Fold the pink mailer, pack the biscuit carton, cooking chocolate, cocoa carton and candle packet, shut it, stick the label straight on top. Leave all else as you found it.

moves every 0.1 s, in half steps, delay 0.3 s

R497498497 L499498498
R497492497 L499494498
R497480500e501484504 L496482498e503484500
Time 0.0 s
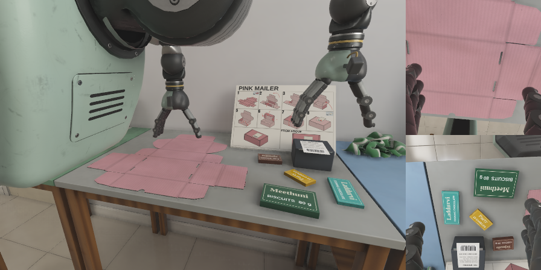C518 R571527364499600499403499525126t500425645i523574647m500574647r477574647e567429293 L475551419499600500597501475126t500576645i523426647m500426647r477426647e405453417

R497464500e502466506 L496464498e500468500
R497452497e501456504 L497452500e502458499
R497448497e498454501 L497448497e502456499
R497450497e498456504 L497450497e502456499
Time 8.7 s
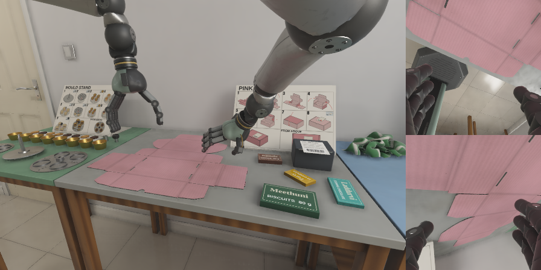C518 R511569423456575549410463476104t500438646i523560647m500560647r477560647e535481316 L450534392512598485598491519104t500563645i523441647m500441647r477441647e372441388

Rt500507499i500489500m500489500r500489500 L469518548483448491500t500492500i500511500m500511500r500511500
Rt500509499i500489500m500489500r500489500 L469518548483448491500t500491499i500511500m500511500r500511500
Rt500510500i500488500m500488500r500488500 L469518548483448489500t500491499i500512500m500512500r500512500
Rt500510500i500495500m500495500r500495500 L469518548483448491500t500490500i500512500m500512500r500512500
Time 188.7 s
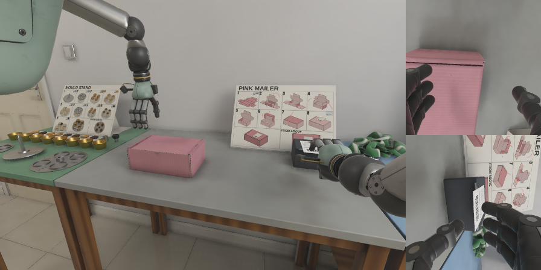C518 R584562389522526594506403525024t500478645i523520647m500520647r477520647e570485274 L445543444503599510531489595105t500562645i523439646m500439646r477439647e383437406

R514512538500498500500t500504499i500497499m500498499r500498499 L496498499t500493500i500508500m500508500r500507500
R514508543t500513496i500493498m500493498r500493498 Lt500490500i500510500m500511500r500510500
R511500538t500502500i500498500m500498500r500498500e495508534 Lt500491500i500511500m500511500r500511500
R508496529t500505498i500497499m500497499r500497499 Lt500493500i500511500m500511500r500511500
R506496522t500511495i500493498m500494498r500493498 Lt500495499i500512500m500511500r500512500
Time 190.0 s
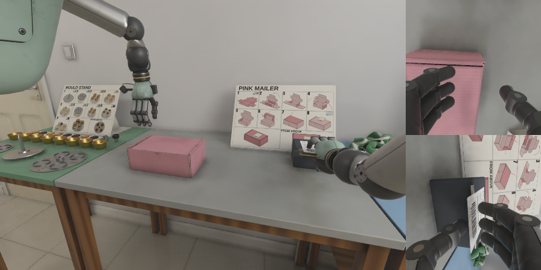C518 R589564402521526594506403525014t500483645i523515647m500515647r477516647e568489284 L445543444503599510531489595053t500542645i523471646m500471646r477471647e383437406

R497496497 L497498497t500488500i500505500m500505500r500505500
Lt500488500i500504500m500504500r500504500
R497496497 Lt500488500i500502500m500502500
Lt500497499i500502499r500503499
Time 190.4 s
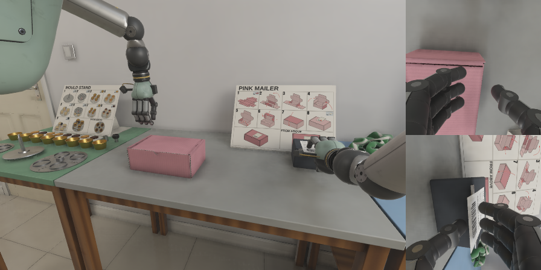C518 R589564402521526594506403525015t500483645i523516647m500516647r477516647e568489283 L445543444503599510531489595028t500530645i523484647m500484647r477484647e382437406

Lt500489496i500507498m500508498r500507498
Lt500498500i500501500m500501500r500501500
Rt500503500i500496500m500497500r500496500 Lt500497501i500499501r500499501
Rt500504500i500495500m500495500r500494500 Lt500501501i500499501m500499501r500498501
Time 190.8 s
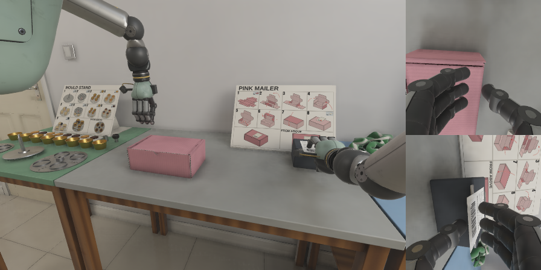C518 R589564402521526594506403525015t500482645i523516647m500516647r477516647e569489283 L445543443503599510531489595015t500519645i523487646m500486646r477487647e382437406

Rt500504500i500495500 Lt500490496i500504498m500504498r500504498
Rt500504501i500494500m500495500r500494500 Lt500498500i500499500m500499500r500499500
Rt500504501i500494500m500495500r500494500 Lt500500501
Rt500505500i500494500m500495500r500494500
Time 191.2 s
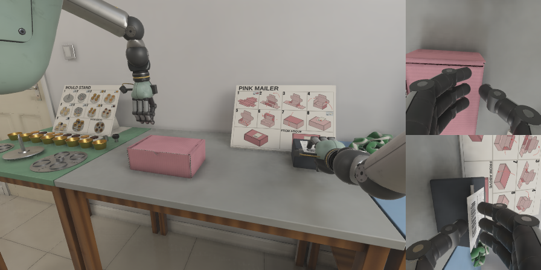C518 R589564402521526594506403525010t500485645i523513647m500513647r477512647e569489283 L445543443503599510531489595010t500516644i523488646m500488646r477488647e382437406

Rt500506500i500495500m500495500
Rt500502499i500499499m500500499r500498499
Rt500504498i500498498m500499499r500497498
Rt500507496i500496497m500498498r500496497
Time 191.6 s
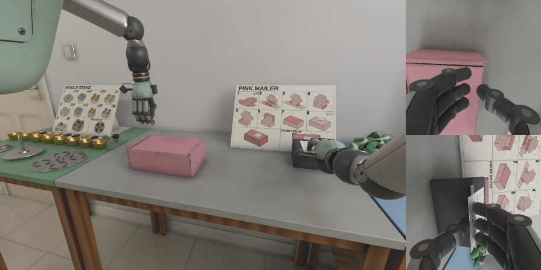C518 R589564402521526594506403525002t500488645i523507647m500508647r477507647e569489283 L445543443503599510531489595008t500514644i523488646m500488646r477488646e382437406

Rt500508496m500497499
Rr500495498
hold
R499492499m500497499
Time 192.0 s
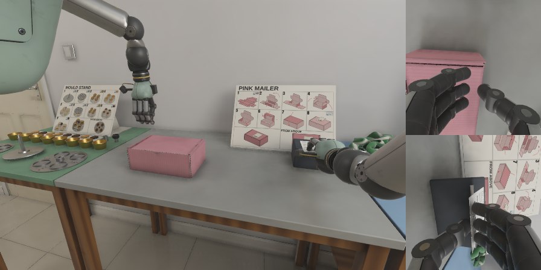C518 R589564402521526594506403525000t500490645i523507646m500507646r477506647e569489283 L445543444503599510531489595009t500514645i523488646m500488646r477488647e382437406

R499484501497500500500
R499472504493500502500i500496499
R502460510490500502500t500506498
R503452514486500503500r500498499
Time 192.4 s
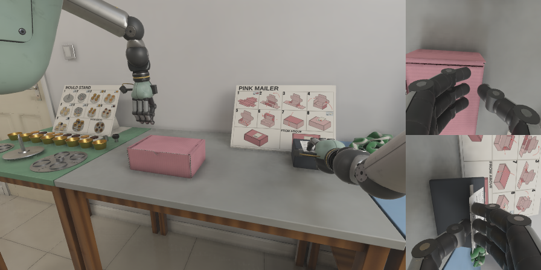C518 R589564402521526594506403525000t500491644i523506646m500506646r477505646e569488283 L445543443503599510531489595009t500514645i523488646m500488646r477488647e382437406

R505448518483500503500t500504499m500496499r500499500
R503446520483500503500m500495498
R503444520486500503500i500499500m500494498r500499500
R503438517489500503500
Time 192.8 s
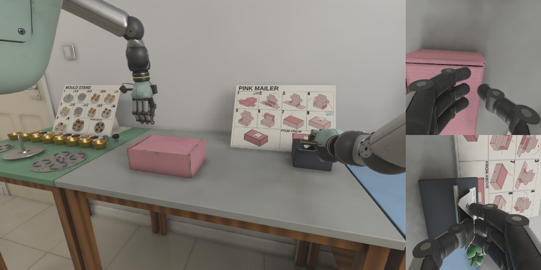C518 R590555405520535592508406534000t500493644i523503645m500507646r477502645e572479280 L445543443503599510531489595009t500514645i523488646m500488646r477488647e382437406

R502438510490500502500i500499500
R475450506i500499500r500499500e506474500
R429474505500500500500m500493497
R398490503503500500500
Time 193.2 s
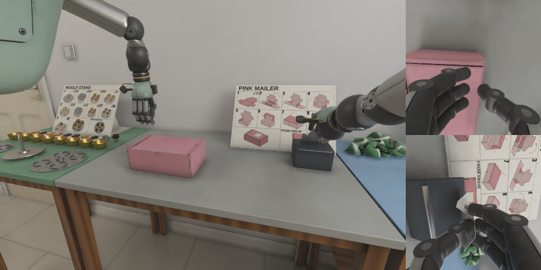C518 R591544409520544588510410543000t500493644i523502645m500507646r477501645e574472278 L445543443503599510531489595009t500514645i523488646m500488646r477488647e382437406

R390496504504498498500
R390496504
R391496502503500500500
R390494504504500498500e494520533
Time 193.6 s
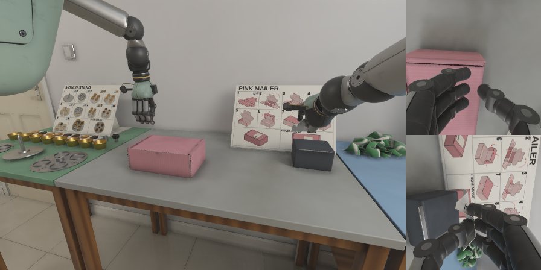C518 R576538410519544588510410543000t500493644i523502645m500507646r477501645e574472279 L445543443503599510531489595009t500514645i523488646m500488646r477488647e382437406

R390494504504500498500e491524541
R390496504e489530544
R390498504503500500500e485536551
R390496504504500498500e481540556
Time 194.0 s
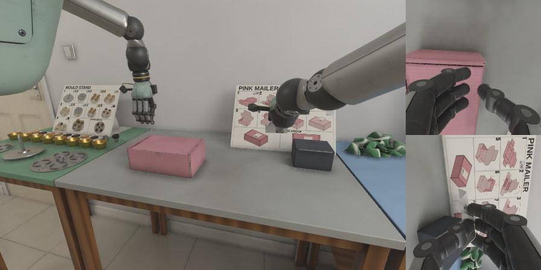C518 R552538410520542589509409541000t500493644i523502645m500507646r477500645e573476284 L445543443503599510531489595009t500514645i523488646m500488646r477488647e382437406

R390494504504498498500e474544560
R391496502504500498500e467548568
R391496502504500498500e457552575
R390496504e446552584
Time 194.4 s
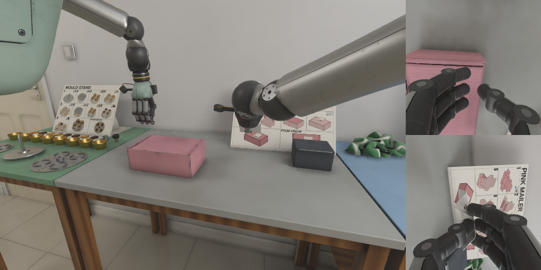C518 R528537411519540590508408539000t500493644i523502645m500507646r477500645e568484296 L445543443503599510531489595009t500514645i523488646m500488646r477488647e382437406

R390496504504500498500e432554590
R391496502506500500500e418554593
R391496502e402566581
R391498505504500498500e386586555
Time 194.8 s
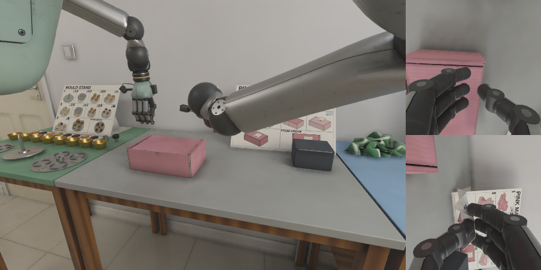C518 R505536412519538591507407537000t500493644i523502645m500507646r477500645e557495313 L445543443503599510531489595009t500514645i523488646m500488646r477488647e382437406

R390504509i500499500m500492497e375604520
R394510516e370606493
R400520522e372590482
R427518519e406556483
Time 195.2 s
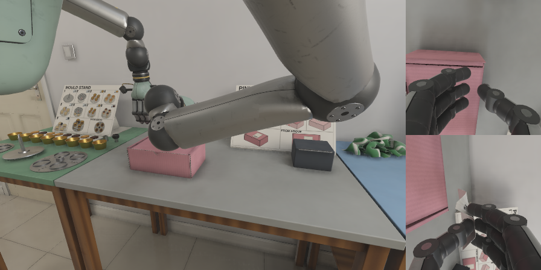C518 R481536413518535592507406534000t500493644i523502645m500507646r477500645e534513325 L445543444503599510531489595009t500514645i523488646m500488646r477488647e382437406

R465508508
R494500500503500500500
hold
hold
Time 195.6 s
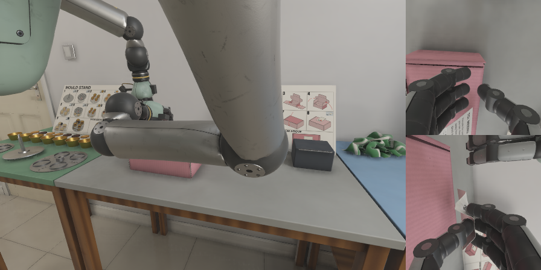C518 R462540418519535592507406534000t500493644i523501645m500506646r477500645e514527321 L444543444503599510531489595009t500514645i523488646m500488646r477488647e382437406

R500498497
hold
L500496497
R503498497
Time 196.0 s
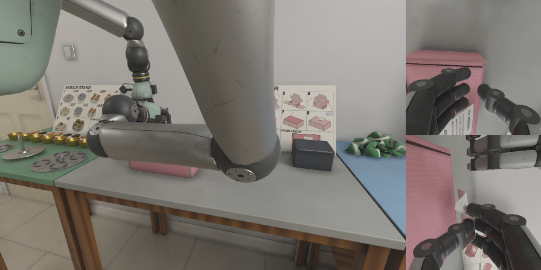C518 R462540418519534592507406533000t500493644i523501645m500506646r477500645e514527321 L445543444503599510531489595009t500514645i523488646m500488646r477488647e382437406

hold
hold
hold
R500512497e495510485
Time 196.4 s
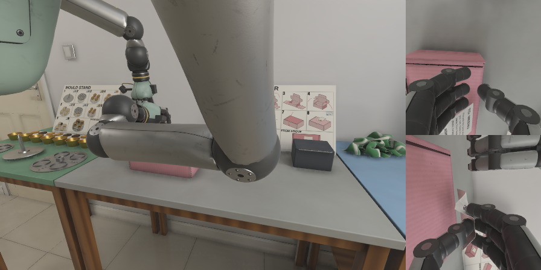C518 R462540418519534592507406533000t500493644i523501645m500506646r477500645e514527321 L445543444503599510531489595009t500514645i523488646m500488646r477488647e382437406

R500526497e490520469
R497534489e486524459
R494532480e483526457
R494534478e482526455
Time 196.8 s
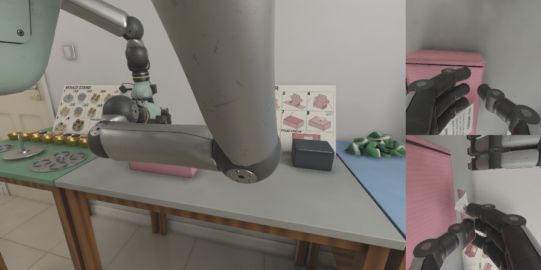C518 R462542418520534592507406533000t500493644i523501645m500506646r477500645e513529318 L445543444503599510531489595009t500514645i523488646m500488646r477488647e382437406

R494536478e484522458
R495534479e489514471
R495526485
R498516490
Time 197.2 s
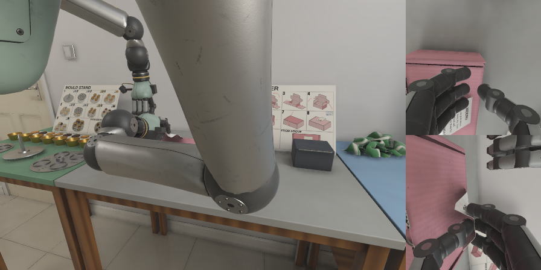C518 R461550414520534592507406533000t500493644i523501645m500506646r477500645e509534308 L445543443503599510531489595009t500514645i523488646m500488646r477488647e382437406

R500508494
R500504497
hold
hold
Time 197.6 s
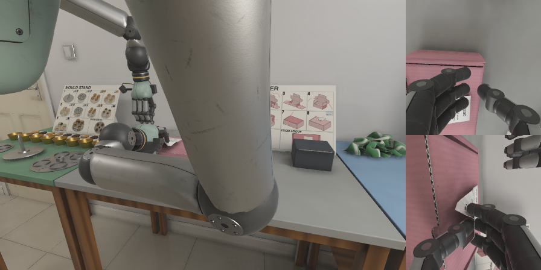C518 R461555412519534592507406533000t500493644i523501646m500506646r477500645e508535306 L445543443503599510531489595009t500514645i523488646m500488646r477488647e383437406

R500498497
hold
R497494500500506500500
R496492502500510500500i500498499m500492496r500499500e459510500
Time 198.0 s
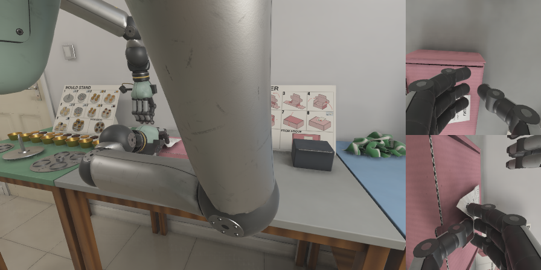C518 R460556412519534592507406533000t500492644i523501646m500506646r477500645e508535305 L445543443503599510531489595009t500514645i523488646m500488646r477488647e383437406

R494498503500512500500e450512495
R496504502500512500500
R499502499500508500500
R500500497
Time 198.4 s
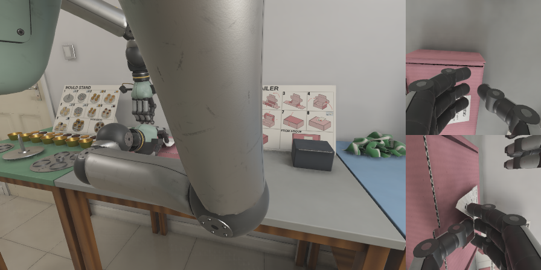C518 R460555412523534591508406533000t500492644i523501646m500506646r477500645e504536305 L445543444503599510531489595009t500514645i523488646m500488646r477488647e383437406

hold
hold
hold
hold
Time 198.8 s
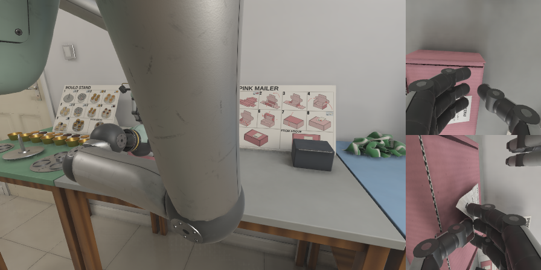C518 R459556413528534590510406532000t500492644i523501645m500506646r477500645e498538305 L445543444503599510531489595009t500514645i523488646m500488646r477488647e383437406

R501498499490500502500e485504489 L539506487
R501498501482500505500e473508483 L580514479
R503498500479500508500e466508484 L598518474500500500500
R503498500479500508500e466506490 L591522476
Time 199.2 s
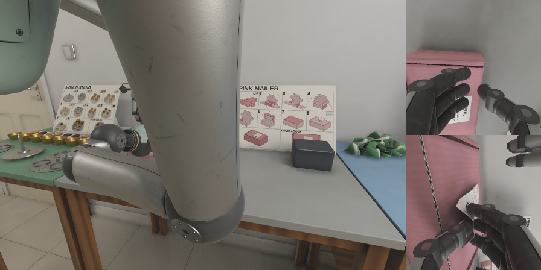C518 R460556412528535589510406533000t500492644i523501645m500506646r477500645e497538304 L445543443503599510530489595009t500514645i523488646m500488646r477488647e385437406

L566542482
R499498499496500502500 L542562487
L520550494
L506524497
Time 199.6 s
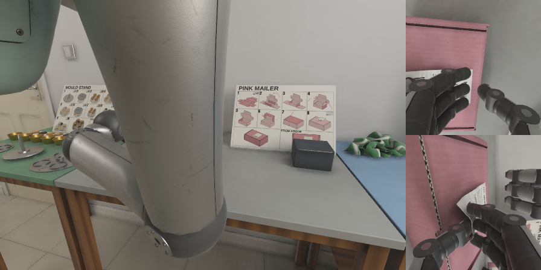C518 R460556413526549583515413547000t500492645i523501645m500506646r477500646e490539302 L465548439503599510531490595009t500514645i523488646m500488646r477488647e403444403

L500512497
L497508497
L498498496
L497488492m500498501r500498501
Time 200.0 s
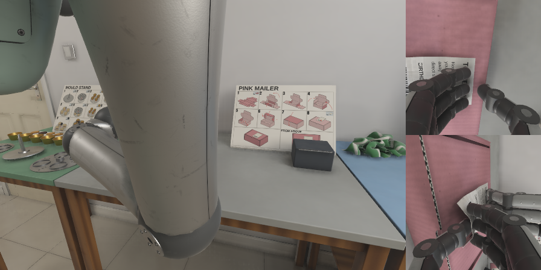C518 R460556413526550583515414548000t500492645i523501645m500506646r477500646e490539302 L469557438503599510531490595009t500514645i523488646m500488646r477488646e407450403

L494486483i500498501
L491492478i500499500m500499500r500499500
L494506480
L497514489
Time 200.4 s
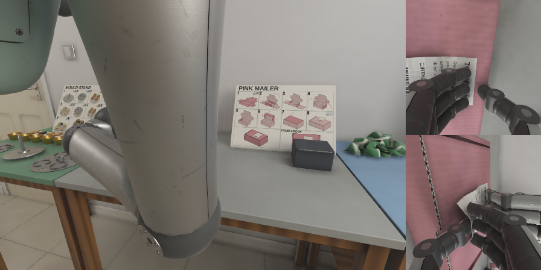C518 R460556413526550583515413548000t500492645i523501646m500506646r477500646e490539302 L469557437503599510531490595009t500514645i523488646m500488646r477488647e406449403

L498514496
L500510497
L500510500m500499501
Li500499501
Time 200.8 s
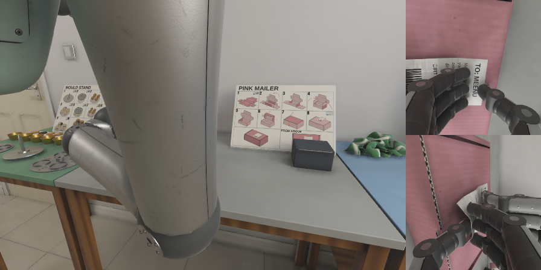C518 R460556413526550583515413548000t500492645i523501646m500506646r477500646e490539302 L468558433503599510531489595009t500515645i523487646m500487646r477488646e404449404

Li500499502
Lm500498502r500498502
Rt500504499i500499500m500494498 Li500498502
R500498500497500500500t500501500m500498500e490502496 L500512500
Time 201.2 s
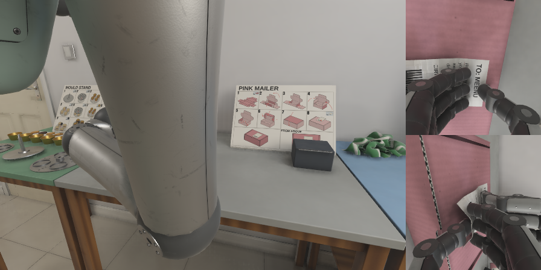C518 R460556413526550583515413548000t500492645i523501646m500506646r477500646e490539302 L468558433503599510531490595009t500515645i523488646m500488646r477488646e404449404

R500498500493500502500t500499500i500501500m500501500r500501500e480502495
R501496501489500503500e474500498
R503496503487500505500t500499499m500501499r500502500 L500514500m500497502r500497501
R503496503487500505500t500499500i500502500m500501500r500502500e471498508 Li500497502
R503494503487500505500t500496500i500504500m500503500r500504500
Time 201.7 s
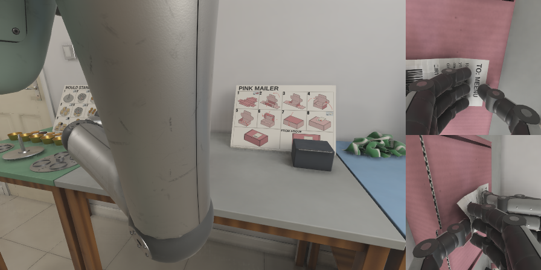C518 R460555413525554580516416552000t500490645i523502646m500507646r477501646e487539301 L468558433503599510531490595008t500515645i523488646m500488646r477488646e404449404

R501496501489500503500t500492500i500510500m500507500r500509500 Lm500496502r500496502
R501496501490500502500t500489500i500512501m500509501r500513501 Li500496502
Rt500490499m500506500e499494516
R500498500499500501500t500492499 Lm500496502
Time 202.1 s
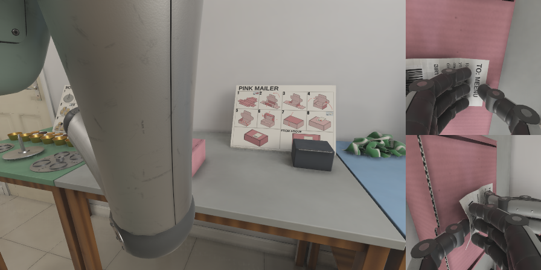C518 R460555413523561575518421559002t500488645i523505646m500509646r477503645e483539302 L468558434503599510530490595008t500515645i523488646m500488646r477488646e404449404

Rm500501500
Li500496502m500496502r500496501
hold
R498498496t500500499e525494518
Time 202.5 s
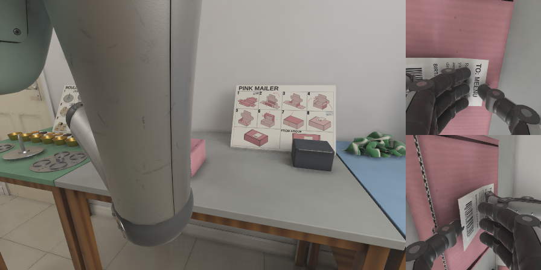C518 R460555414523564573519423561020t500478645i523515647m500516646r477515646e482538305 L468558434503599510530490595009t500515645i523488646m500488646r477488647e404449404

Rt500501500e549488535
Rt500502500e555484543 Lm500496502
Rt500504501e552480544
Rt500505501e550476544 Lr500496502
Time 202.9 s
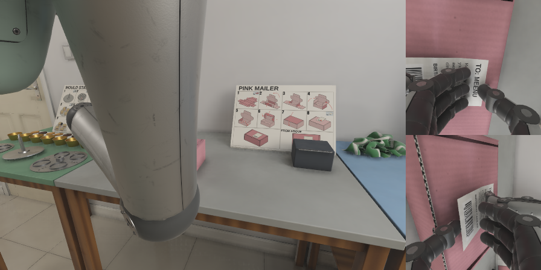C518 R460555414523564573519423561021t500477644i523515647m500516646r477516647e484538307 L468558434503599510530490595009t500515645i523487646m500487647r477487646e405449404

R503498500496500502500e541476538 Li500496502
R501500501478492506500e529478536 Lm500495502
R501500501464486510500e528478532
R500496497464486510500
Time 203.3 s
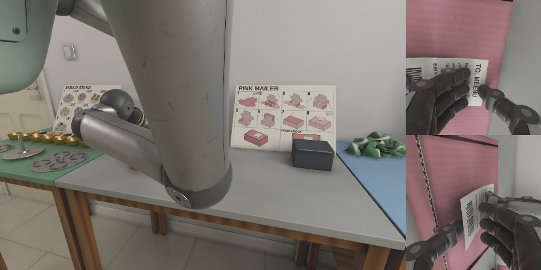C518 R460555414523564573519423561017t500481645i523515647m500516646r477516647e496533316 L468558434503599510530490595009t500515645i523487646m500487647r477487647e405449403

R497494492471490508500e512494511 Li500496502
R492492485483494506500e520494505
R492484476e536484512
R486464462503498500500e563462526
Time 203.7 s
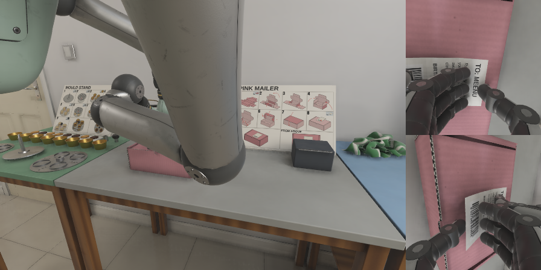C518 R459555413512582556517443580016t500482645i523516647m500516646r477515646e503528323 L468558434503599510530490595010t500515645i523487647m500487647r477487647e404449404

R487456455508500497500e573444539
R493472469e546462527
R497490489501500501500e510492507
Lr500497501
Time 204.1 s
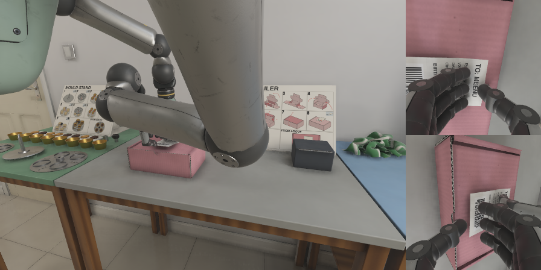C518 R457550407512582556516443580016t500482645i523516647m500516646r477515646e511523327 L468558434503599510530490595010t500515645i523487647m500487647r477487647e404449404

hold
hold
hold
R500500500
